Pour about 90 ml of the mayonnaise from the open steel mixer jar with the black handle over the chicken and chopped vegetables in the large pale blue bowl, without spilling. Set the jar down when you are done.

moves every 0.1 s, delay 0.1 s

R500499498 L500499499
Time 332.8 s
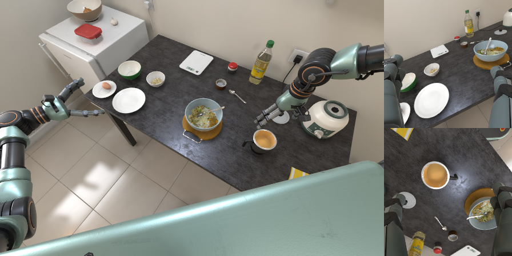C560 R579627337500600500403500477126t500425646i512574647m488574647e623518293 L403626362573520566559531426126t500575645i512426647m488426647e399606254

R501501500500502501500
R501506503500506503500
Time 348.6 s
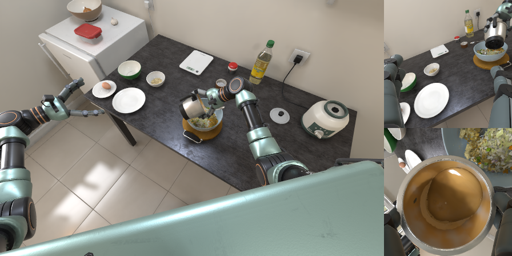C560 R508657376432571518552564443091t500443646i512551645m488551647e563619287 L403626362573520566559531426126t500575645i512426647m488426647e399606253

R503496499499500505500
R503496499499500505500
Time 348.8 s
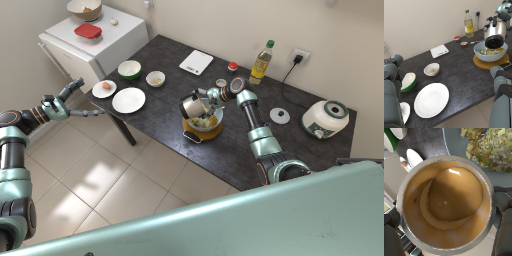C560 R508657376430569518550565443091t500443646i512551645m488551647e564618287 L403626362573520566559531426126t500575645i512426647m488426647e399606253

R503497499498500505500
R503496500498500504500
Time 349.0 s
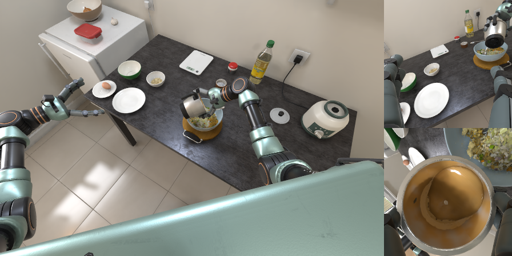C560 R509656376428567517548566442091t500443646i512551645m488551647e565618287 L403626362573520566559531426126t500575645i512426647m488426647e399606253

R503496500498500504500
R502496499499500505500
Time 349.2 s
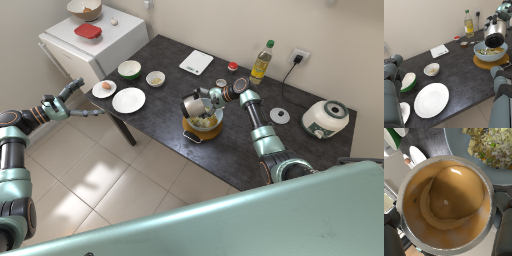C560 R509656376426565516546567441091t500443646i512551645m488551647e566618288 L403626362573520566559531426126t500575645i512426647m488426647e399606253

R502497499499500505500
R503497499499500504500
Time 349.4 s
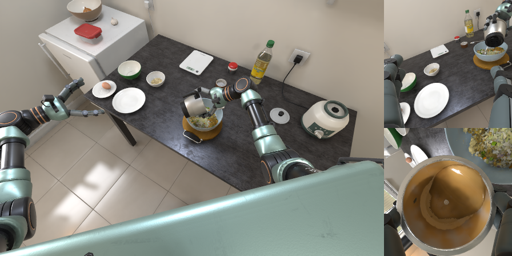C560 R509655376424563515544568441091t500443646i512551645m488551647e567617288 L403626362573520566559531426126t500575645i512426647m488426647e399606253

R503496500498500504500
R503496499498500505500
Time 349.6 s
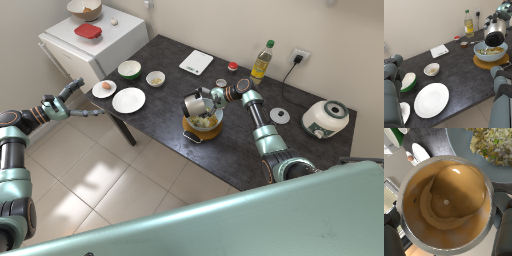C560 R510655376422561515542568440091t500443646i512551645m488551647e568617289 L403626362573520566559531426126t500575645i512426647m488426647e399606253

R503497499499500505500
R503497499499500505500
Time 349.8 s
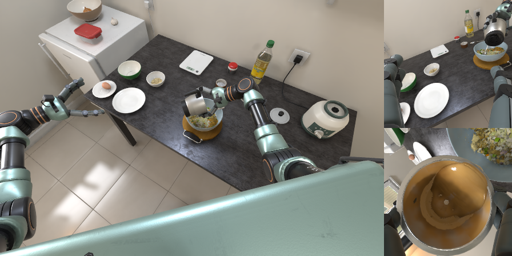C560 R510655377420558514540569439091t500443646i512551645m488551647e569617289 L403626362573520566559531426126t500575645i512426647m488426647e399606253

R503497499499500504500
hold
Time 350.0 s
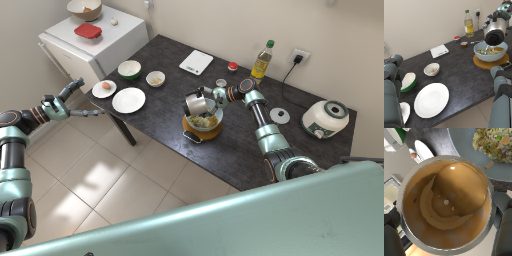C560 R510654377418556514537570439091t500443646i512551645m488551647e569617289 L403626362573520566559531426126t500575645i512426647m488426647e399606253

R501498499499500501500
hold
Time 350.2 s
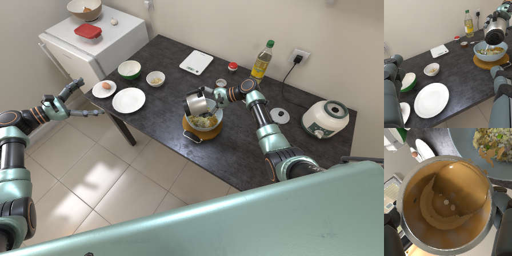C560 R511654377417555513536570438091t500443646i512551645m488551647e570616290 L403626362573520566559531426126t500575645i512426647m488426647e399606253

hold
hold
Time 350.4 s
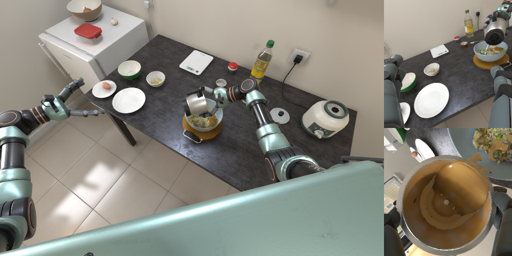C560 R511654377417554513536569438091t500443646i512551645m488551647e570616290 L403626362573520566559531426126t500575645i512426647m488426647e399606253

hold
hold
